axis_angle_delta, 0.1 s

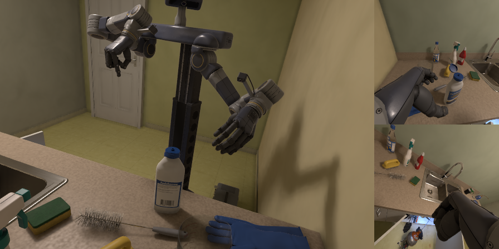R 484 98 1267, 0 0 -100, 100 0 0, 0, tips 21 44 80, 17 48 125, 6 44 75, -10 40 66, -22 39 60. L 457 543 1159, 39 -53 -75, -86 -50 -10, 75, tips 15 -2 124, 21 -92 126, 4 -92 125, -12 -93 122, -28 -94 108. Camera 991 796 1437, -76 -53 -39, -61 79 12

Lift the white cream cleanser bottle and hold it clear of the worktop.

right position: 0.0 0.0 0.0; rotation: 0.76 -0.61 -0.22 0.1; thumb: 0.1 0.0 0.0; index: 0.0 0.0 0.0; middle: -0.1 0.0 0.0; ring: 0.0 0.0 0.0; little: 0.0 0.0 0.1
left position: 2.2 0.4 -2.9; rotation: -0.76 -0.35 0.55 8.7; gripper: 7.5; thumb: 0.0 0.0 0.0; index: 0.0 0.0 0.0; middle: 0.0 0.0 0.0; ring: 0.0 0.0 0.0; little: 0.0 0.0 0.0
